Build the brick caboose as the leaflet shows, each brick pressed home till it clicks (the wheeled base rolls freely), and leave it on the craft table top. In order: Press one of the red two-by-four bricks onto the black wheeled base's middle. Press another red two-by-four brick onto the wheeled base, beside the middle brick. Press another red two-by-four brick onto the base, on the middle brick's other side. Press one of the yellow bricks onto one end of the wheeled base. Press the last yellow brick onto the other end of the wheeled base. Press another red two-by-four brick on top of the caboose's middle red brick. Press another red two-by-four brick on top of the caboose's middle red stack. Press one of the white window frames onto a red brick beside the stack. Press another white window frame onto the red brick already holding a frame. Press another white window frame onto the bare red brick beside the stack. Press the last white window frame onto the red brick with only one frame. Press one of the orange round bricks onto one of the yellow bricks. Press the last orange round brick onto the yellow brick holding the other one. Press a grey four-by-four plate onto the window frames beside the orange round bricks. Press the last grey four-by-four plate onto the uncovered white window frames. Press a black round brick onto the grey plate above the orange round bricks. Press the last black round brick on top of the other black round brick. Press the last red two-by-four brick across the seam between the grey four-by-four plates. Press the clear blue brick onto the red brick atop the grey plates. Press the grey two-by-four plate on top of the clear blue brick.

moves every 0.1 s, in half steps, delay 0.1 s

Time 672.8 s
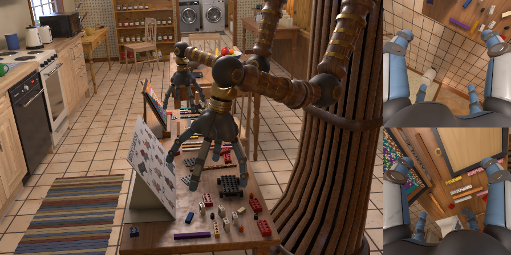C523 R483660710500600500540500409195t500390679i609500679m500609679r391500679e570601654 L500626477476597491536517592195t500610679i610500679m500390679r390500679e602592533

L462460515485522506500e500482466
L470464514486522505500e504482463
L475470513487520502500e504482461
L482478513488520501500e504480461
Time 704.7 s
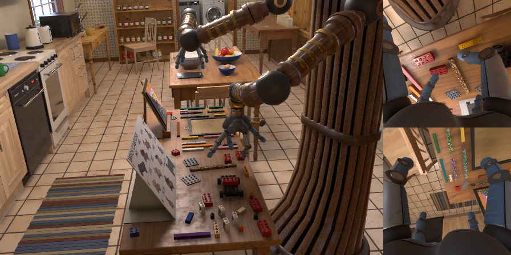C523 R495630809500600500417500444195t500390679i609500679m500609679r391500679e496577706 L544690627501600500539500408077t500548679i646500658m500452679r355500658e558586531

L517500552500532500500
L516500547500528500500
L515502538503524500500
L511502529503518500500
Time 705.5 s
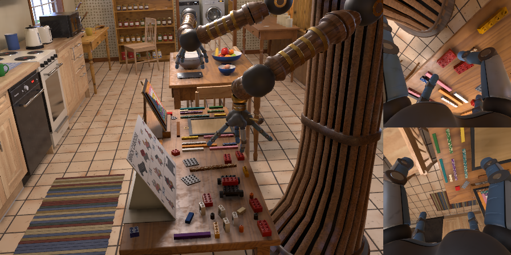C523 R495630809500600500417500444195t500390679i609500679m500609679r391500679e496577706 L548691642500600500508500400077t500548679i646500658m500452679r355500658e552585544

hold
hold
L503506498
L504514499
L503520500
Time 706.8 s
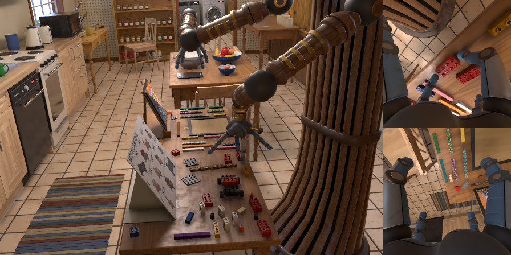C523 R495630809500600500417500444195t500390679i609500679m500609679r391500679e496577706 L548703643500600500508500400077t500548679i646500658m500452679r355500658e554591547

hold
Lt500498500m500502500
Lt500492500m500508500
Lt500497500m500501500
Lt500494498i498500501m500510497r502500502
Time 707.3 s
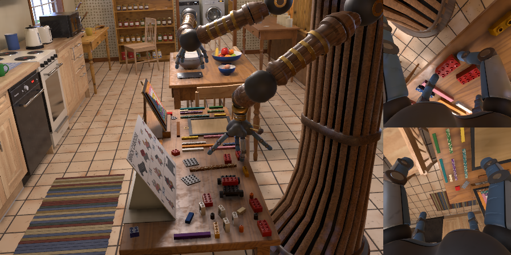C523 R495630809500600500417500444195t500390679i609500679m500609679r391500679e496577706 L548703643500600500508500400072t500546679i646500658m500454679r355500658e554591547

Lt500498500i500500499m500502500r499500500
Lt500496501i501500499m500504501
Lt500501501m500499501
Lt500492497i497500503m500513495r502500502
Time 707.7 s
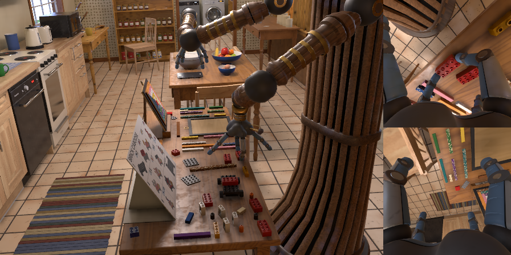C523 R495630809500600500417500444195t500390679i609500679m500609679r391500679e496577706 L548703643500600500508500400063t500541679i645500658m500459678r354500658e554591547

Lt500484492i493500506m500525488r506500505
Lt500481491i493500506m500528486r509500508
Lt500479490i492500506m500529486r509500507
L503494500t500479491i492500506m500530486r508500506
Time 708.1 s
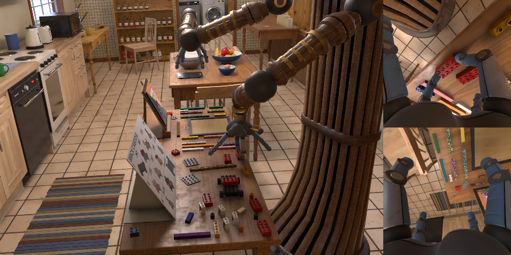C523 R495630809500600500417500444195t500390679i609500679m500609679r391500679e496577706 L548703643500600500508500400058t500539678i641500662m500462677r360500662e554591547

L503490500i492500506r508500506
L502482499i492500505r508500505
L502476499i492500505r507500504
L502468499i492500505r503500502
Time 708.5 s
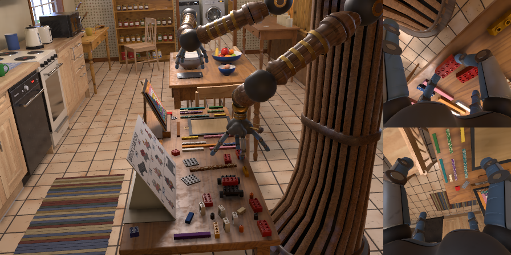C523 R495630809500600500417500444195t500390679i609500679m500609679r391500679e496577706 L548701643500600500508500400057t500539678i630500670m500462677r371500671e554590546

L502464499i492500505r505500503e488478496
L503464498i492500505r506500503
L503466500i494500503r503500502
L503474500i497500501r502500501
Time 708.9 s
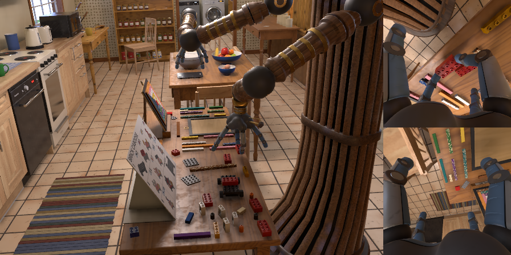C523 R495630809500600500417500444195t500390679i609500679m500609679r391500679e496577706 L548693643500600500508500400057t500539678i621500675m500462677r377500674e552586545

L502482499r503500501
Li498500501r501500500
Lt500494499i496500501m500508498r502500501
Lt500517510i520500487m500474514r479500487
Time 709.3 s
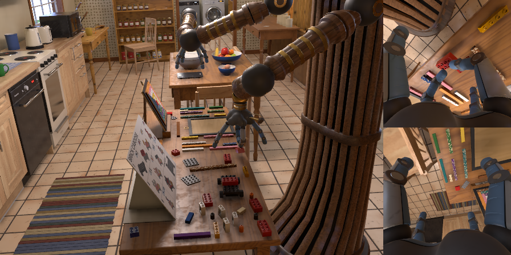C523 R495630809500600500417500444195t500390679i609500679m500609679r391500679e496577706 L548690643500600500508500400009t500519669i618500676m500490664r379500675e551585544

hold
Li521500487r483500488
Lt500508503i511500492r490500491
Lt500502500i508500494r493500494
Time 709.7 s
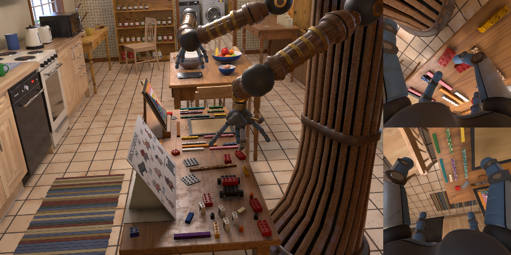C523 R495630809500600500417500444195t500390679i609500679m500609679r391500679e496577706 L548690643500600500508500400051t500536679i638500663m500465678r360500663e551585544

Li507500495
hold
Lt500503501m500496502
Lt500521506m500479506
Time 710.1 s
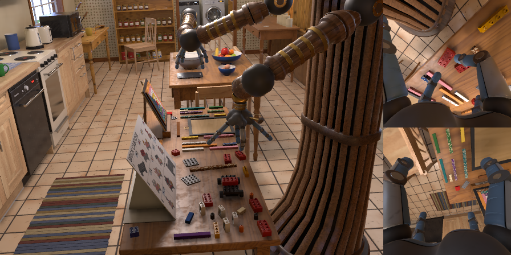C523 R495630809500600500417500444195t500390679i609500679m500609679r391500679e496577706 L548690643500600500508500400054t500537679i646500657m500464679r354500657e551585544

Lt500543506m500454506
Lt500559501m500439500
Lt500552495m500446495
Lm500467493
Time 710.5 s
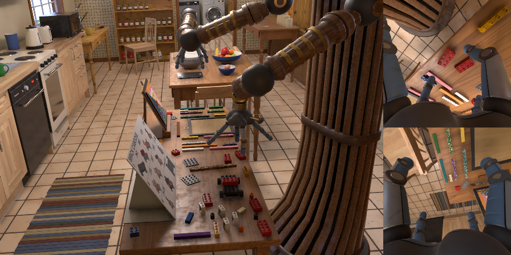C523 R495630809500600500417500444195t500390679i609500679m500609679r391500679e496577706 L548690643500600500508500400156t500588685i646500657m500413685r354500657e551585544

Lt500513496
Lt500504498
hold
hold
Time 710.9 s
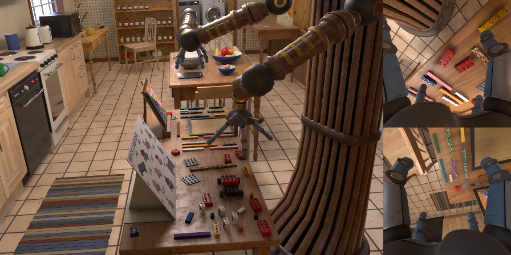C523 R495630809500600500417500444195t500390679i609500679m500609679r391500679e496577706 L548690643500600500508500400195t500610679i646500657m500391679r354500657e551585544

hold
Lt500491500m500506500
Lt500487500m500511500
L503498500500498500500t500488500m500512500
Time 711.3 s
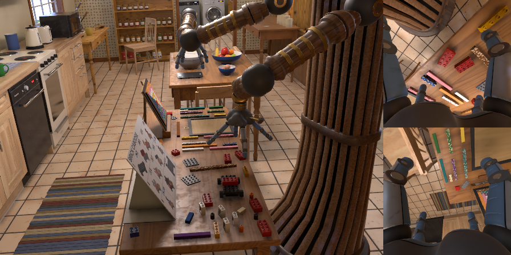C523 R495630809500600500417500444195t500390679i609500679m500609679r391500679e496577706 L548690643500600500508500400195t500608679i646500657m500392679r354500657e551585544

Lt500492500m500511500
L503498500500498500500t500494500m500511500
L503500498500498500500m500511500
L503500498500496500500t500495500m500511500
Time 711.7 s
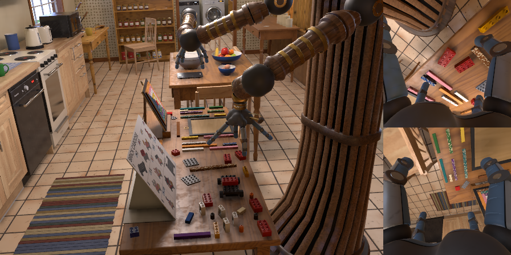C523 R495630809500600500417500444195t500390679i609500679m500609679r391500679e496577706 L548690643500600500509500400165t500593679i646500657m500409679r354500657e552585544

L503498500t500493500m500512500
L503498500501498502500t500492500m500512500
L503498500501498502500t500492500m500512500
L504498499500498500500t500492500m500512500
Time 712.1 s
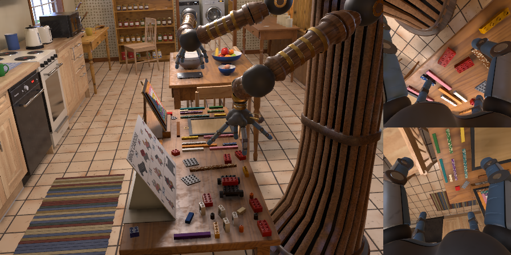C523 R495630809500600500417500444195t500390679i609500679m500609679r391500679e496577706 L548690643500600500511501401143t500585679i646500657m500423679r354500657e552586544

L504498499500496500500t500492500m500512500
Lt500492500m500512500
L503500500500498500500t500492500m500512500
L503500500500498500500t500492500m500512500
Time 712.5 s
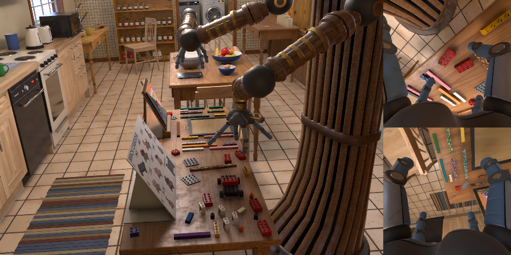C523 R495630809500600500417500444195t500390679i609500679m500609679r391500679e496577706 L549690643500600501513501401119t500575679i646500657m500437679r354500657e552586544

L502498499500498500500t500489500m500512500
L502498499500496500500t500488500m500512500
Lt500488500m500512495
L504498499500498500500t500488500m500513490
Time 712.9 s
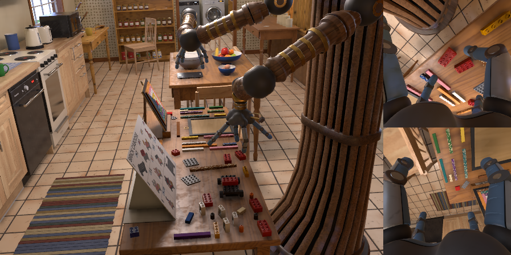C523 R495630809500600500417500444195t500390679i609500679m500609679r391500679e496577706 L548690643500600500515500401095t500564679i646500657m500449679r354500657e552586544

L503498500500498500500t500487500m500509491
L503500500500496500500t500487497m500505493
Lt500487492m500504494
L502498499498498501500t500488488
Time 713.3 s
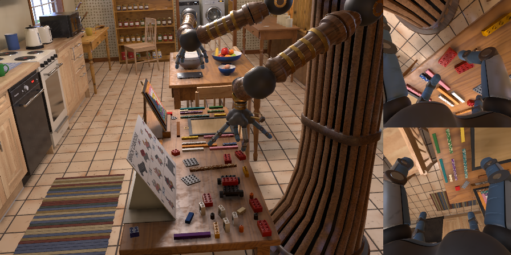C523 R495630809500600500417500444195t500390679i609500679m500609679r391500679e496577706 L549690643500600500518500402064t500546678i646500657m500463668r354500657e553587544

L502498499t500495493
L503500500501498502500t500496494
L504500499501496502500t500498499i499500501m500502499
L503500498500496500500t500497500i496500503m500506497r503500502
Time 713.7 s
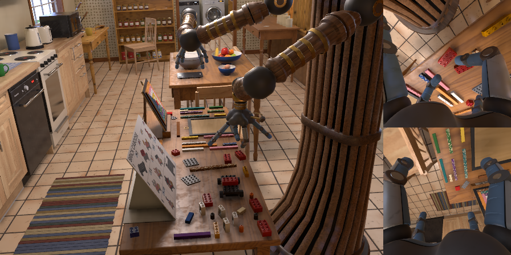C523 R495630809500600500417500444195t500390679i609500679m500609679r391500679e496577706 L549690644500600500520500402052t500537667i646500657m500465665r354500657e553587544

Lt500500499i499500500m500499500r501500500
L502500499500498500500t500499499m500501500
L503500500500496500500t500500498i503500498m500496502r498500498
Lm500498501
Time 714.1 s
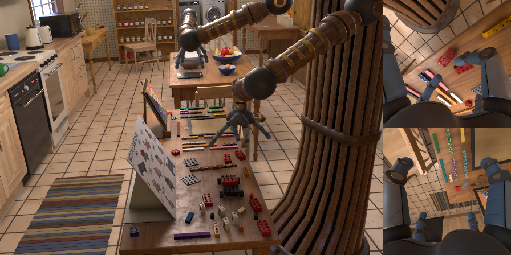C523 R495630809500600500417500444195t500390679i609500679m500609679r391500679e496577706 L549690643500600500521500402049t500535666i644500659m500467664r356500658e553588544

L503498500500498500500t500500499
L502500499500498500500
L503500498500498500500
L503500498501496502500
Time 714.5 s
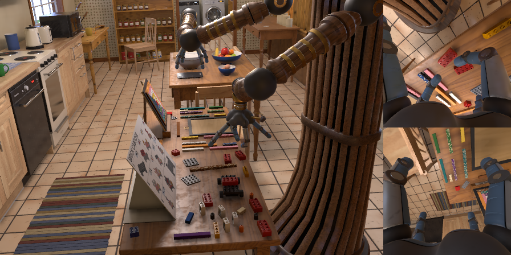C523 R495630809500600500417500444195t500390679i609500679m500609679r391500679e496577706 L549691643500600500523500403050t500535665i646500657m500465665r354500657e553588544

hold
L503500500500498500500
L503500500500498500500
L502500499500496500500
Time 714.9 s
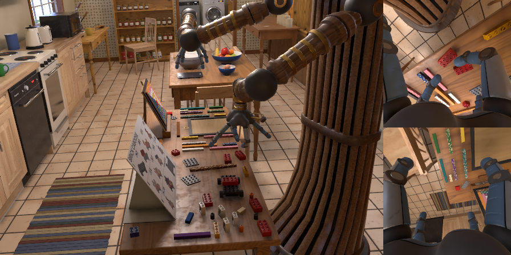C523 R495630809500600500417500444195t500390679i609500679m500609679r391500679e496577706 L549691643500600500525500403050t500535665i646500658m500465665r354500657e554589544

hold
L502500499500498500500
L502500499500498500500
hold
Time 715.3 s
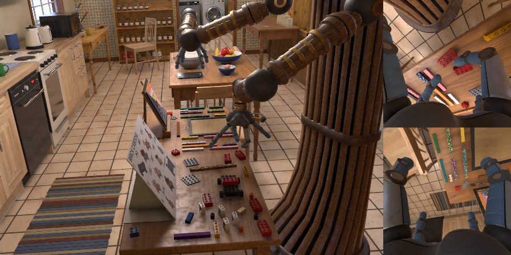C523 R495630809500600500417500444195t500390679i609500679m500609679r391500679e496577706 L549691643500600500528500404050t500535665i646500658m500465665r354500657e554590544

hold
hold
L503498500501498502500
hold
L503500498500500500500
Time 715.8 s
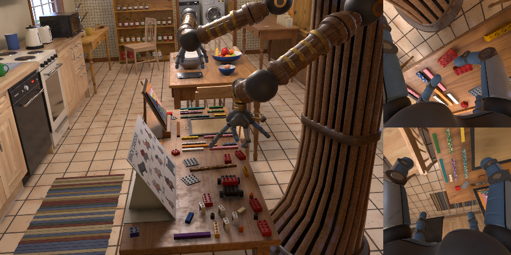C523 R495630809500600500417500444195t500390679i609500679m500609679r391500679e496577706 L549691644500600501529501404050t500535665i646500658m500465665r354500657e555590544

hold
hold
L503506500
L503516500
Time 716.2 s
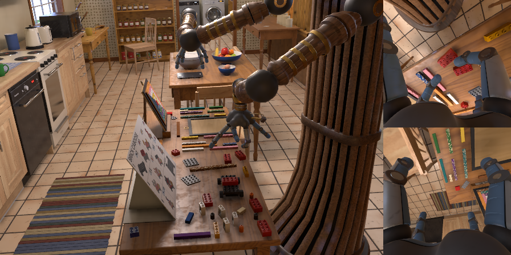C523 R495630809500600500417500444195t500390679i609500679m500609679r391500679e496577706 L549692643500600500529500404050t500535665i646500658m500465665r354500657e555590544

L502526499
L502532499e502510513
L504532499
L503526498
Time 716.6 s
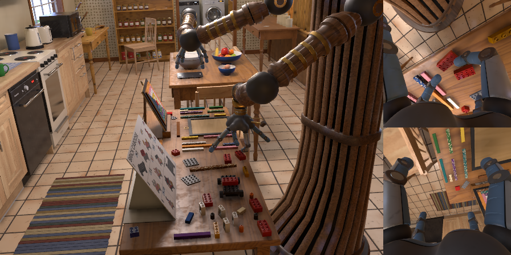C523 R495630809500600500417500444195t500390679i609500679m500609679r391500679e496577706 L549698643500600500529500404050t500535665i646500658m500465665r354500657e555592545

L503516498
L502508499
hold
hold
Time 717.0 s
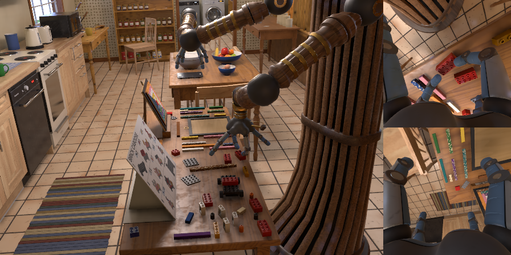C523 R495630809500600500417500444195t500390679i609500679m500609679r391500679e496577706 L549701643500600500529500404050t500535665i646500658m500465665r354500657e556594546

hold
L502502499
hold
L504504499
L504506499
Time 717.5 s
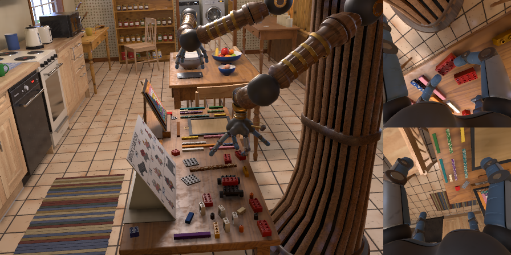C523 R495630809500600500417500444195t500390679i609500679m500609679r391500679e496577706 L549702643500600500529500404050t500535665i646500658m500465665r354500657e557594546

L502506499
L502506499
L503506500
L503504500
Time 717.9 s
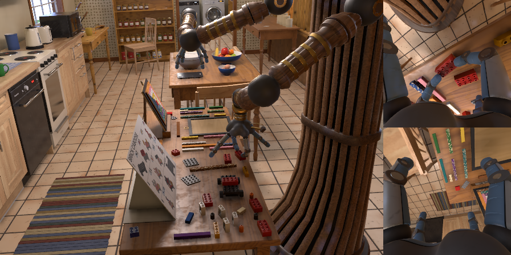C523 R495630809500600500417500444195t500390679i609500679m500609679r391500679e496577706 L549703643500600500529500404050t500535664i646500658m500465664r354500657e557595546

L503504500500500500500
L503506500m500502498
Lm500505498
L504504499500500500500
Lt500499500m500501499
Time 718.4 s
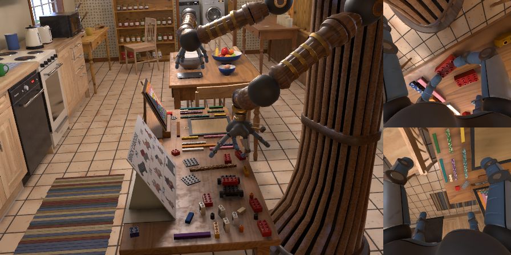C523 R495630809500600500417500444195t500390679i609500679m500609679r391500679e496577706 L549703643500600500529500404049t500535664i646500658m500466664r354500657e557595547

Lt500497499i498500502m500504498r502500502
Lt500495498i493500506m500506496r505500505
Li492500507r508500506
L503498500t500494497i491500507m500508496r508500506
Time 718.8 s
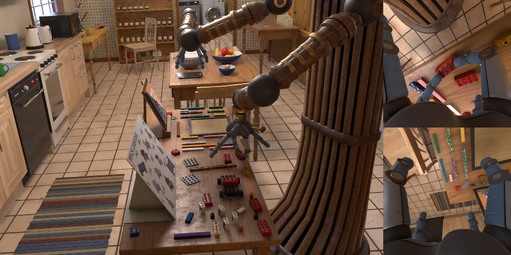C523 R495630809500600500417500444195t500390679i609500679m500609679r391500679e496577706 L549704643500600499529499404049t500535664i642500661m500466663r357500660e557595547

L503494500i492500506r508500506
L502484499i492500506r508500505
L502476499i492500505r508500505
L502468499i492500505r508500505e490484497
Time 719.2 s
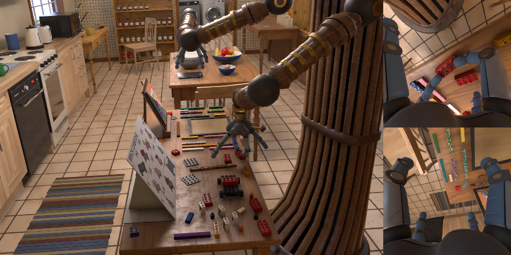C523 R495630809500600500417500444195t500390679i609500679m500609679r391500679e496577706 L549702643500600500529500404049t500534664i634500668m500466663r366500666e557595547

L502464499i495500503r508500505e488480496
L502462499i494500503r507500504e489480495
L502466499i495500503r507500504
L503474498i495500502r507500504
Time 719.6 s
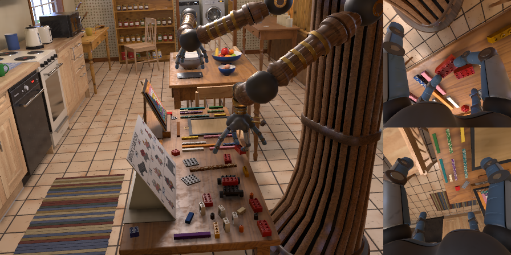C523 R495630809500600500417500444195t500390679i609500679m500609679r391500679e496577706 L549694643500600500529500404049t500534664i625500673m500466663r376500672e554590545

L502482499i496500502r506500503
Lr506500503
Li496500502
hold
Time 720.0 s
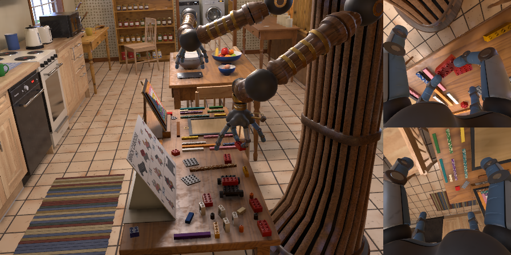C523 R495630809500600500417500444195t500390679i609500679m500609679r391500679e496577706 L549691643500600500529500404049t500534664i620500675m500466663r383500676e554589544

hold
L503488498500494500500
L501476494500488500500
L498468484500480500500i498500500
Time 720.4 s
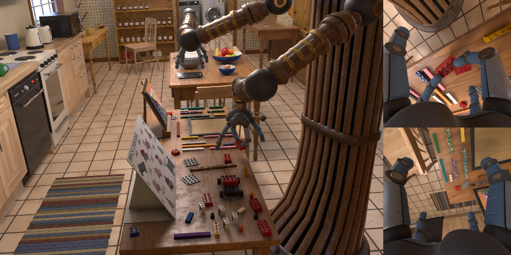C523 R495630809500600500417500444195t500390679i609500679m500609679r391500679e496577706 L549688643500600500533500406049t500534664i617500677m500466663r385500677e554589543

L495464472500474500500
L489468456500470500500
L484476443500466500500e519492447
L484484435500464500500e524494444
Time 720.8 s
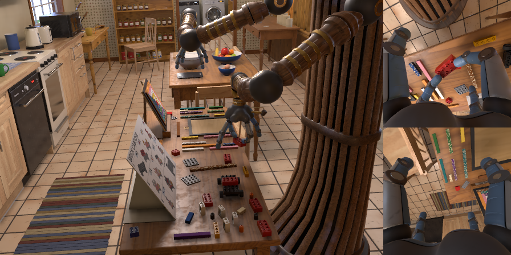C523 R495630809500600500417500444195t500390679i609500679m500609679r391500679e496577706 L546682634500600500554500416049t500534664i615500677m500466663r385500677e558588533

L483490434499464498500e530500445
L483496434499464498500e534504447
L483498434500464500500e535502449
L483498434500464500500
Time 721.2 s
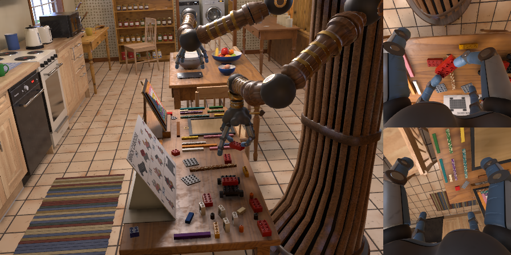C523 R495630809500600500417500444195t500390679i609500679m500609679r391500679e496577706 L541681620501600501575500434049t500534664i615500677m500466663r385500677e566588520

L482496432498462501500
L482496432498462501500
L483496434500464500500
L483496434500464500500
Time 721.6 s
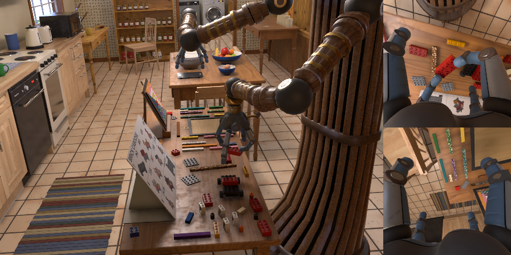C523 R495630809500600500417500444195t500390679i609500679m500609679r391500679e496577706 L537680605501600501591500458049t500534664i615500677m500466663r385500677e575590510

L482498432500464500500e535498466
L482500432500464500500
L483502434498464501500
L483508438497466500500
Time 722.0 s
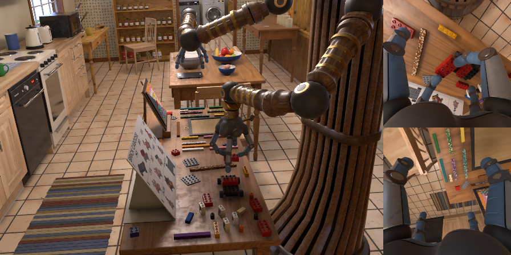C523 R495630809500600500417500444195t500390679i609500679m500609679r391500679e496577706 L532680590500600501599500485049t500534664i615500677m500466663r385500677e585590501

L485516447500470500500
L490526461500480500500
L495532472498488501500
L498526484
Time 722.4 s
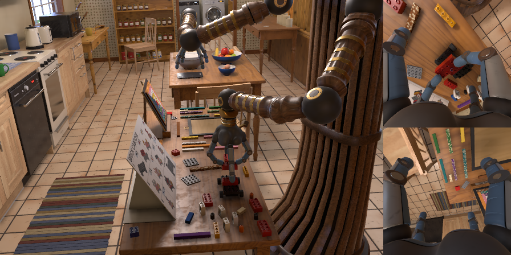C523 R495630809500600500417500444195t500390679i609500679m500609679r391500679e496577706 L530686581501600501600499501049t500534664i615500677m500466663r385500677e591593499

L501518494
L502508499e494498502
hold
hold
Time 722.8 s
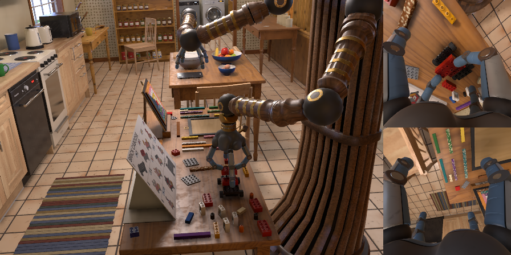C523 R495630809500600500417500444195t500390679i609500679m500609679r391500679e496577706 L529688580500600500600500502049t500534664i615500677m500466663r385500677e591593499

hold
L503502500
L503508500
L503514500
L503516500
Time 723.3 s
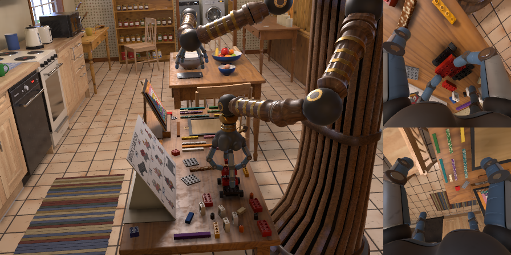C523 R495630809500600500417500444195t500390679i609500679m500609679r391500679e496577706 L529689581500600500600500502049t500534664i615500677m500466663r385500677e591594500

L502516499
L502512499
L502508499
L502504499
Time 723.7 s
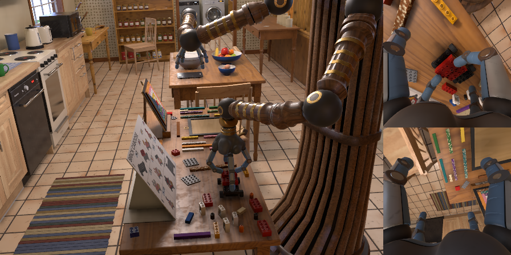C523 R495630809500600500417500444195t500390679i609500679m500609679r391500679e496577706 L529693581500600500600500502049t500534664i615500677m500466663r385500677e591595501

L502502496
L503502493
L504502495
L503502498
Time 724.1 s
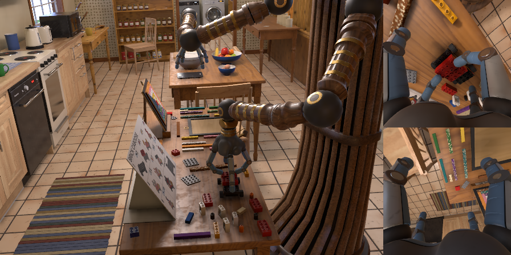C523 R495630809500600500417500444195t500390679i609500679m500609679r391500679e496577706 L529694580500600500600500502049t500534664i615500677m500466663r385500677e592596501

L503502500
L502502499
L502502499
L502502499
